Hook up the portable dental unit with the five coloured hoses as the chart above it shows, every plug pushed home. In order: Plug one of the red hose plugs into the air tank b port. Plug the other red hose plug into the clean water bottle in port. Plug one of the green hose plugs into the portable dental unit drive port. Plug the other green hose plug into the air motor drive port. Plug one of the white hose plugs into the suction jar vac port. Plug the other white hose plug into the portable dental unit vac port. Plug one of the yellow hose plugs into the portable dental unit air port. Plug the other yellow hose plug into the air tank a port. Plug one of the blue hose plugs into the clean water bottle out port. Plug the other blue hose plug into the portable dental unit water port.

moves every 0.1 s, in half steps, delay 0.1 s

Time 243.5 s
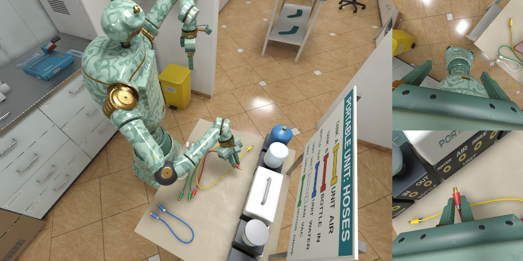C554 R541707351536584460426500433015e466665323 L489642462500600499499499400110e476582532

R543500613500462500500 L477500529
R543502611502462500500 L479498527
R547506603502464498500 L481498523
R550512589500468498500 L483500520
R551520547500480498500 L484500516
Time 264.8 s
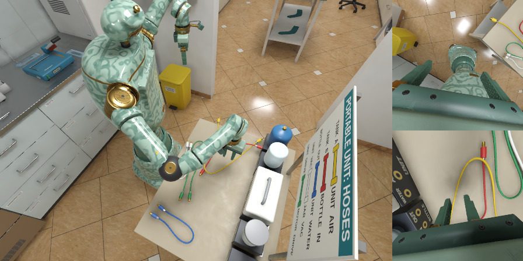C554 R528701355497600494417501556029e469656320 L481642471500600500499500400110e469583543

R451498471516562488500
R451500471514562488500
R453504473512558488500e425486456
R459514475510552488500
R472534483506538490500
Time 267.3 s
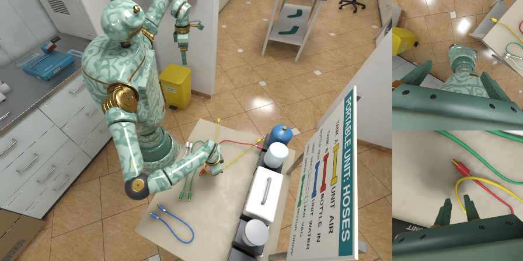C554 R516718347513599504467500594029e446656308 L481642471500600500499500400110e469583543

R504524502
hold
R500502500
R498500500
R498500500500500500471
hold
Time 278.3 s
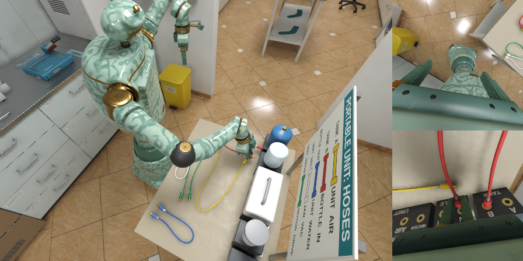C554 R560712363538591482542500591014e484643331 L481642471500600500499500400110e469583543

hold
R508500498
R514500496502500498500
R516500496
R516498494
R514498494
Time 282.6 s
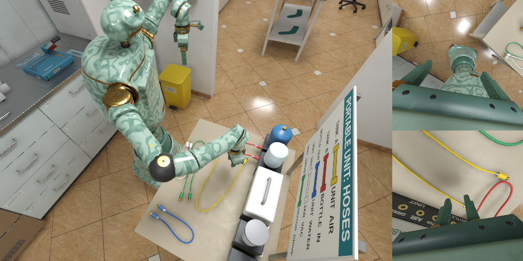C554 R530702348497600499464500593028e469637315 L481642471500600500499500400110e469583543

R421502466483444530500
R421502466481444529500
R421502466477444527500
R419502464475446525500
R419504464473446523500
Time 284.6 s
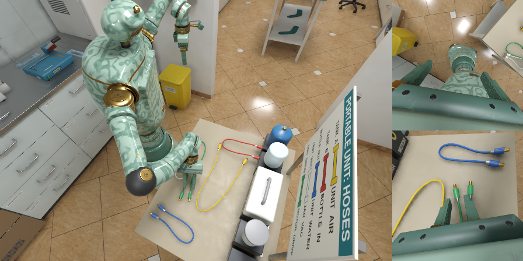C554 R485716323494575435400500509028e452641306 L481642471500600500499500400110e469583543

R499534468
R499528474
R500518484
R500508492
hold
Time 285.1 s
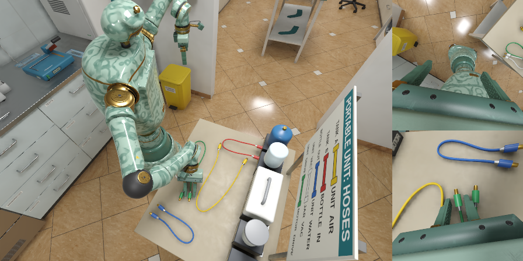C554 R485722317495575435400500509028e449642305 L481642471500600500499500400110e469583543

hold
R498500502500500500471
hold
hold
R500498500
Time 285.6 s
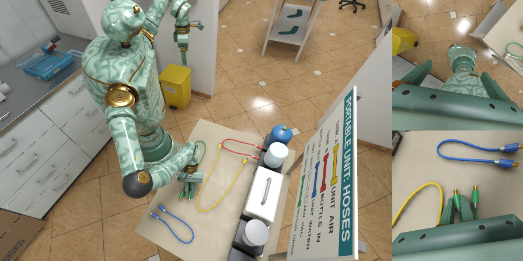C554 R485722317495575435400500509015e449643305 L481642471500600500499500400110e469583543

hold
hold
hold
R500484502
R500464502
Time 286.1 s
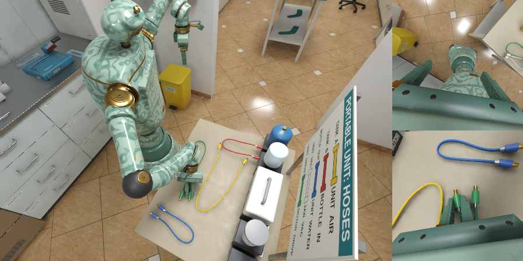C554 R485721318495575435400500509015e449642305 L481642471500600500499500400110e469583543

R506436504502494500500
R518420506502484500500
R542434507504464500500
R564462504506446500500
R576486504506438502500
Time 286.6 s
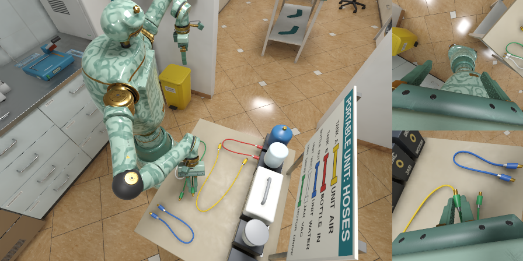C554 R493706319509578438401500485015e443637302 L481642471500600500499500400110e469583543

R578498504508434500500
R580502504508432500500
R578502502508432502500
R578504502508434502500
R580504504508434502500
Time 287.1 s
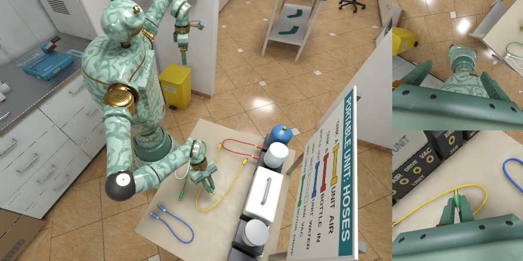C554 R513706319537582457425499434015e439636301 L481642471500600500499500400110e469583543

R582508502506436502500
R580514496504444502500e522496505
R572520488502464502500
R560522482502484500500
R542520483
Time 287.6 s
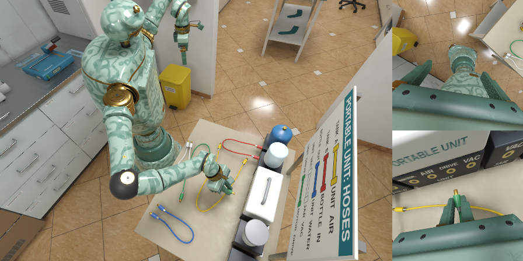C554 R531710318548585476455500410015e443636302 L481642471500600500499500400110e469583543

R528508487
R512500494
hold
hold
R506500496500498500500
R512500494
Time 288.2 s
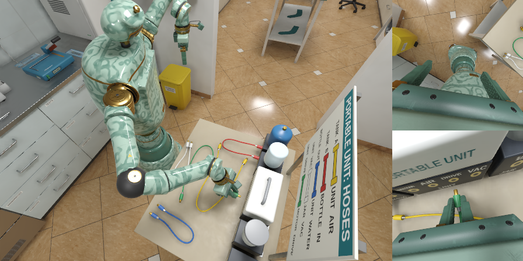C554 R536712316548584477456500410015e448637304 L481642471500600500499500400110e469583543

R514500492498498500500
R514498494
R514498494500498500500
R514498494
R512498494
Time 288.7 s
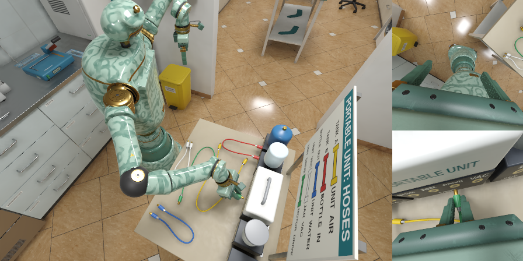C554 R540712314548585477458500409015e450637305 L481642471500600500499500400110e469583543

R510498496
R508498496
R506498496
R506500498
hold
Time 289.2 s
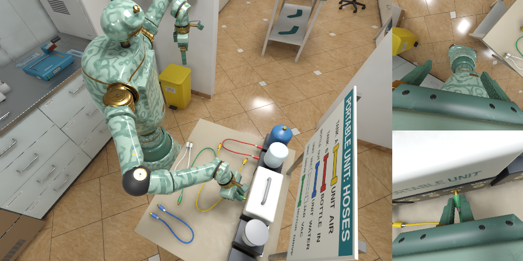C554 R542712313548585478458500409015e451637305 L481642471500600500499500400110e469583543

hold
R508500496
R512500494
R518498492
R520498491
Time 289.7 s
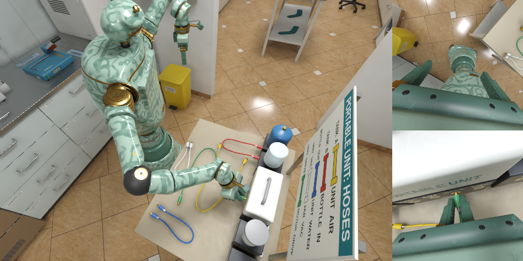C554 R543712312548585478458500409015e452637306 L481642471500600500499500400110e469583543

R522500489
R524500489
hold
hold
R506498496
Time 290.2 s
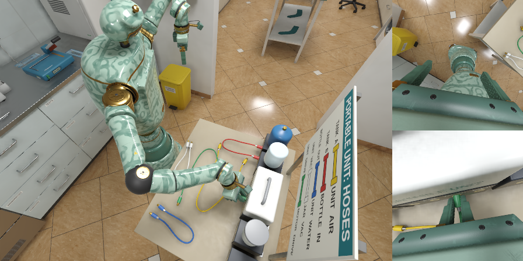C554 R544712312547585478458500409015e454638306 L480642472500600500499500400110e469583543

R498498500
R498498502
R498498502
hold
hold
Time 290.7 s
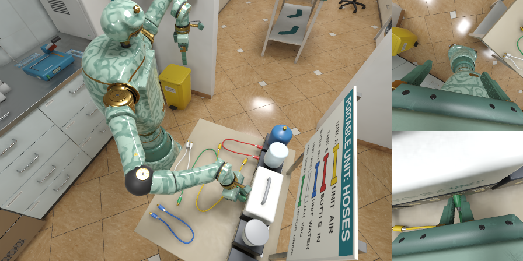C554 R544712312548585477458500409015e453638306 L481642471500600500499500400110e469583543

R498498502500500500510
hold
hold
hold
R498498500
R492488502
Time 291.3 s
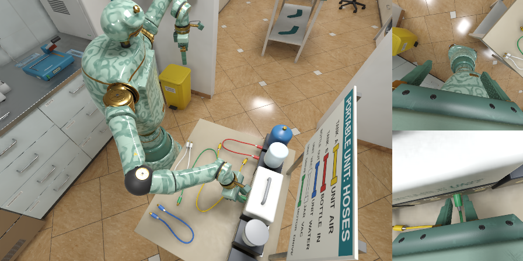C554 R544712312548585477458500409025e453638306 L481642471500600500499500400110e469583543

R482474506500502500504
R460458513500510500500
R438452518500522500500
R420464516500540500500
R408484514500554500500
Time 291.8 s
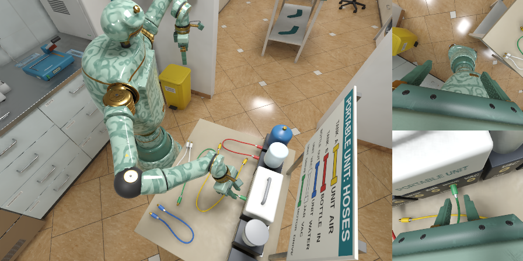C554 R532703315545584470444500417029e444635303 L481642471500600500499500400110e469583543

R404498511500562502500
R406502508500564502500
R406502508500564502500
R406504508500564502500
R406504508500564502500
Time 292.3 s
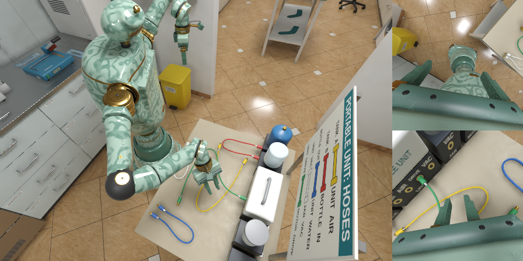C554 R508702318523584452409501459029e440635301 L481642471500600500499500400110e469583543

R406504508500564504500
R406504508500564504500
R406504508498564502500
R410510506498560502500
R418518504500554502500
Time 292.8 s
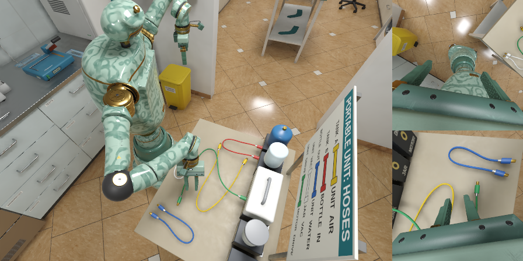C554 R486703320497584446400502508029e438635301 L481642471500600500499500400110e469583543

R438534498500540502500
R460546493500526502500
R480542491
R492528492
R496514496
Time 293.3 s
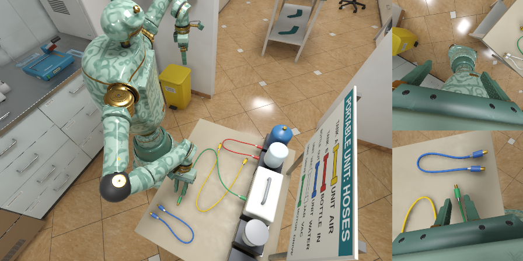C554 R475712318483584449405501533029e436636301 L481642471500600500499500400110e469583543

hold
hold
hold
R500510494
R498522486
R495532480502502502500
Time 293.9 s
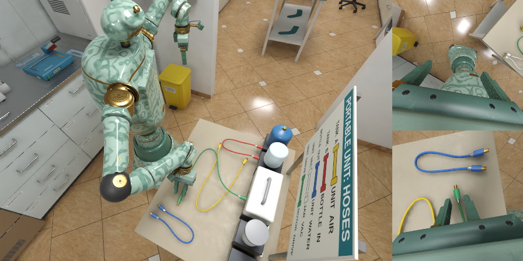C554 R475715317483584449405501533029e436636301 L481642471500600500499500400110e469583543

R495534478
R496528482
R496518490
R496508496
hold
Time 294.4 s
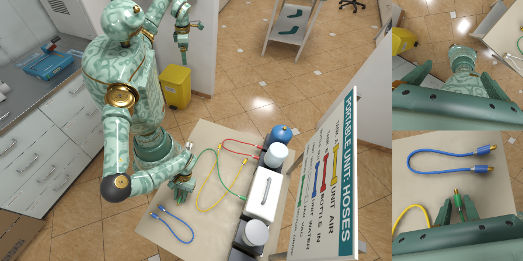C554 R473722313482585450406499533029e436638301 L481642471500600500499500400110e469583543

hold
R500498500500500498471
hold
hold
hold
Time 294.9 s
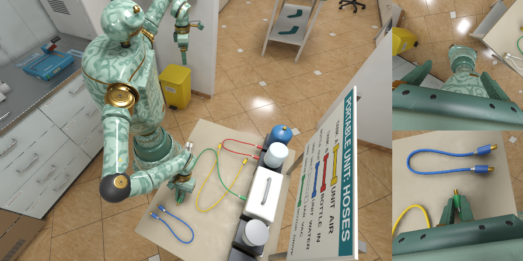C554 R473722313483585450406500533015e435637301 L481642471500600500499500400110e469583543

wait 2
R500486502
R500466502
R500438502
R500416502
R500398502500498502500
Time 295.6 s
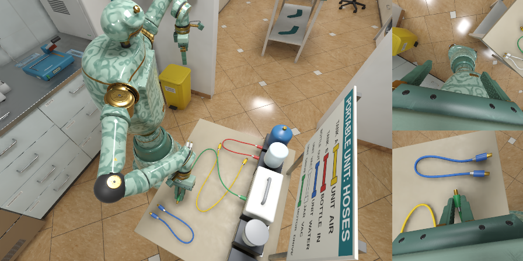C554 R474710313483585450406501533015e430634300 L481642471500600500499500400110e469583543

R502386500498496502500
R508380488498486502500
R515384474498476502500e458492499 Le500500500
R525402455500458500500
R532424439500446498500
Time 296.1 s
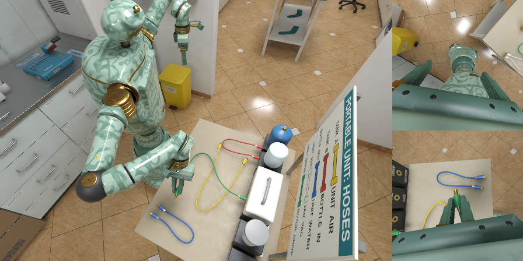C554 R477682309492585448401500515015e419631299 L481642471500600500499500400110e469583543

R534446429498438500500
R536462429498436498500
R536482431498436498500
R536502431498436496500e444540515
R536526429498434496500e448544517
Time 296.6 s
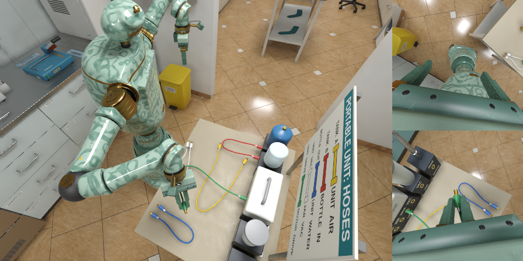C554 R485674292517585450406499467015e407634301 L481642471500600500499500400110e469583543

R536546429498434496500e458544517
R536562429498436496500e470536515
R536576429498438496500e488528508
R542586433498442496500e510516500
R546590439500450496500e534506491
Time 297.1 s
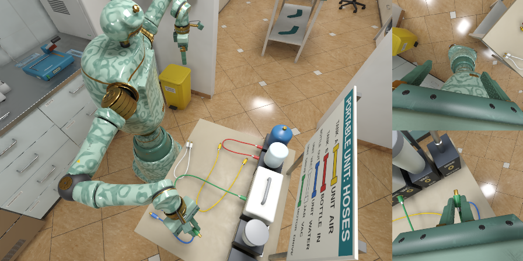C554 R495692273543585469442500418015e401644304 L481642471500600500499500400110e469583543

R551584449500468496500e558482482
R547578459498484498500e569460480
R543562469e578452482
R539546477e576462488
R534526483e560476494
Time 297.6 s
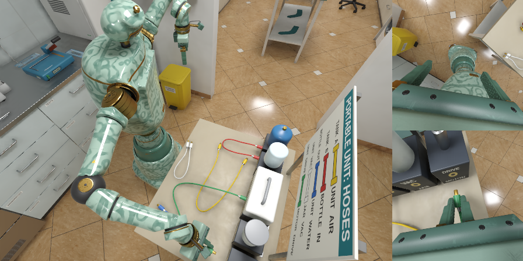C554 R506709263548585477456500410015e414638300 L481642471500600500499500400110e469583543

R524512489
R512502494
hold
hold
hold
R506500498500498500500
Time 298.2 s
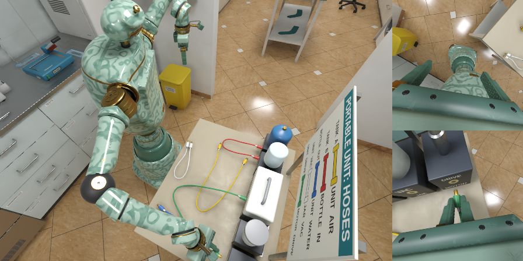C554 R511712261548584476456500410015e424634299 L481642471500600500499500400110e469583543

R510500496
R512500496500496502500
R510498496500496502500
R512498494
R512500494
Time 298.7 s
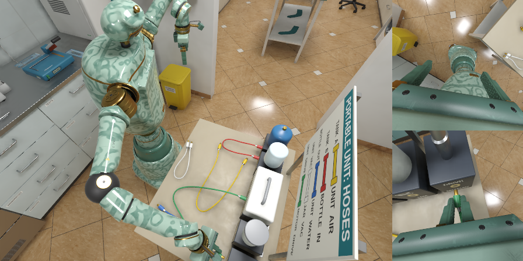C554 R513712260548585478458500409015e427633300 L481642471500600500499500400110e469583543

R512500494
R510500494
R508498496
R506498498
R506500498
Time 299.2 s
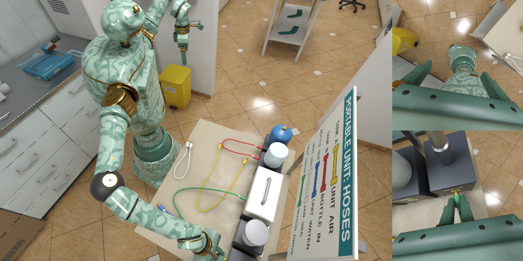C554 R516712259548585478458500409015e431633300 L481642471500600500499500400110e469583543

hold
hold
R508498496
R512498494
R518498492
R518498492
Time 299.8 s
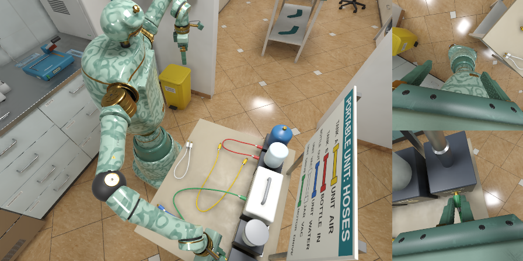C554 R517712258547586478459500409015e434632300 L481642471500600500499500400110e469583543

R522498489
R524500489
hold
R514498494
R504498498
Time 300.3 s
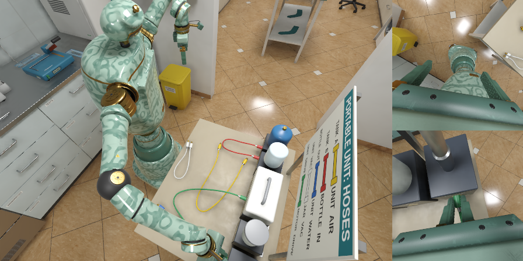C554 R518712258546586479459500409015e437632301 L481642472500600500499500400110e469583543

R498498500
R496498502
hold
hold
R498498502500500500510
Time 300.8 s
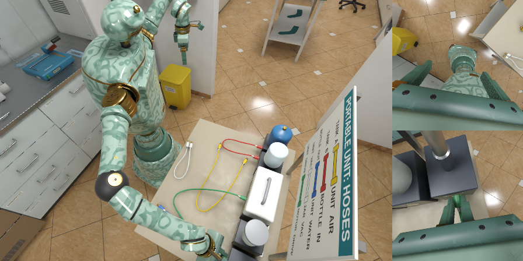C554 R518712258548585478458500409015e434632300 L481642471500600500499500400110e469583543

hold
hold
hold
R498498502
R494488504
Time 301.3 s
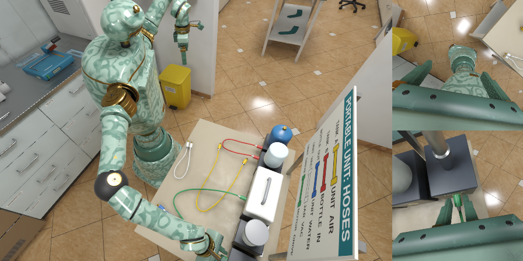C554 R518712258548585478458500409025e434632300 L481642471500600500499500400110e469583543

R486474510500500500504
R473462525502504502500
R465454543504508506500
R464462567506518510500e444504497
R464476587508526514491
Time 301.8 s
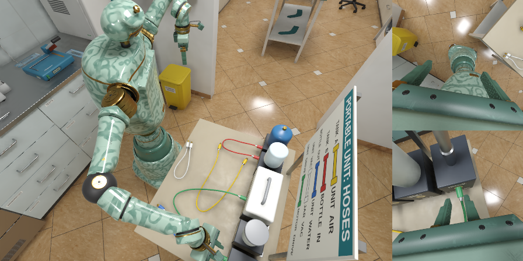C554 R513705263545586477455500410029e424634299 L481642471500600500499500400110e469583543

R467490597510532518500
R471496599512532518500
R473500599514532518500
R471502599514532516500
R471502601516532516500
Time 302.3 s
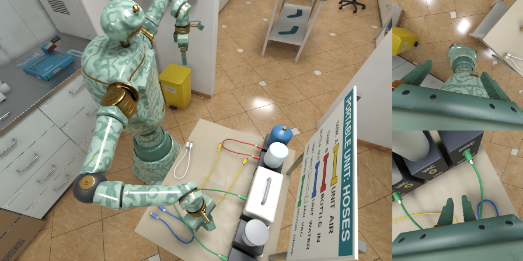C554 R505701286528593475433500425020e419633299 L481642471500600500499500400110e469583543

R471502601516532516500
R471502599518532516500
R473502599518532514500
R471502601518532514500
R471502601518532512500
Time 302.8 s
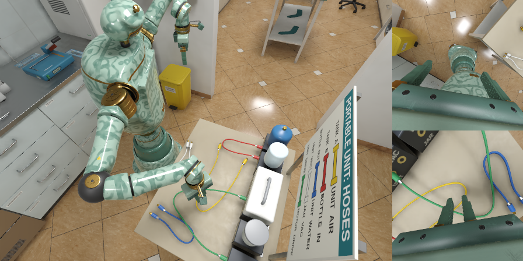C554 R498701311511598483415501448020e424632299 L481642471500600500499500400110e469583543

R469500601520532509500
R469500601522532509500
R471500601522534509500
R471502599520534507500
R471502599520532505500
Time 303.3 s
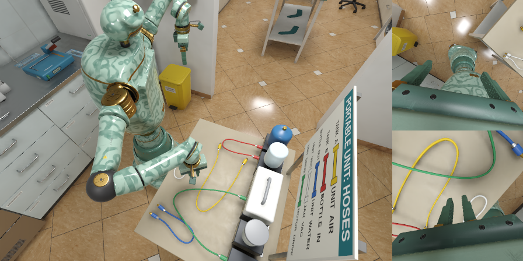C554 R490701339501600499402501478020e431631300 L481642471500600500499500400110e469583543

R471502599522532503500
R471510595520530503500
R474522585518526502500
R482536561514518502500
R489544536508510502500
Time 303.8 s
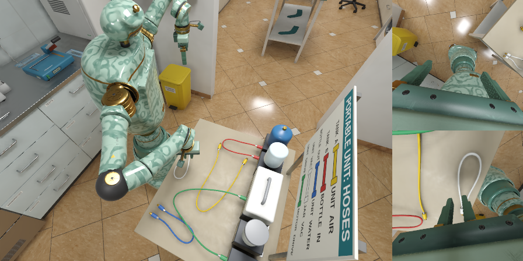C554 R484704360501599513400501502020e436632301 L481642471500600500499500400110e469583543

R494540518
R498528508e516500502
R498514502502500500500
hold
R498500500
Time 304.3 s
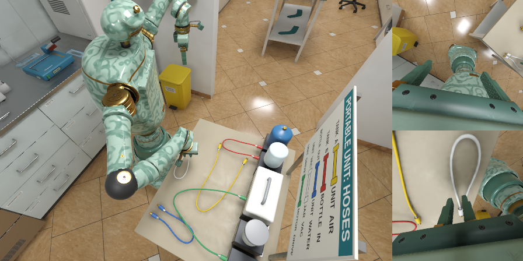C554 R483712365501599517400500506020e441633301 L481642471500600500499500400110e469583543

hold
R500502502
R504512502
R506526504
R504540506
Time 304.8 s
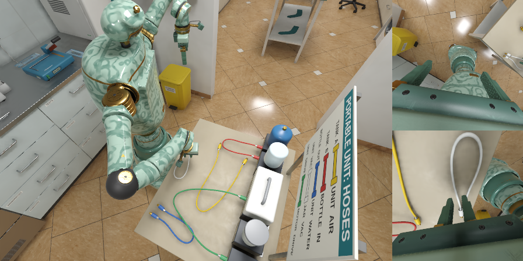C554 R483715366501599517400500506020e443634302 L481642471500600500499500400110e469583543

R504546510
R502538508
R500522504
R500510502500502500500
hold
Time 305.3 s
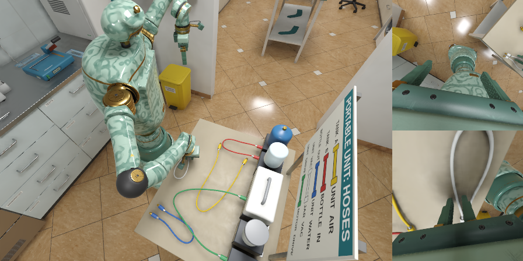C554 R484723367501599517400500507020e448636304 L481642471500600500499500400110e469583543

hold
R498498500500500498480
hold
hold
hold
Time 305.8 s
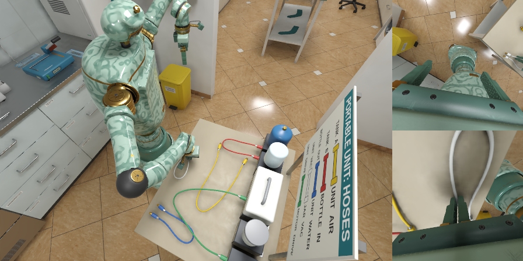C554 R484723368502599517400501507005e447636304 L481642471500600500499500400110e469583543

hold
hold
R506496492
R512492486500504500500
R517492478500506500500
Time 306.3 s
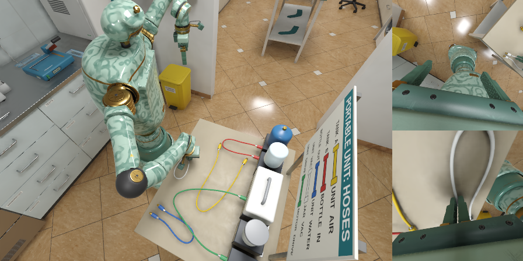C554 R485723366502599517400500507005e447636303 L481642471500600500499500400110e469583543

R519496475500508500500
R521498473500508500500
R519500475500508500500
R517502478500506500500
R512504486500504500537
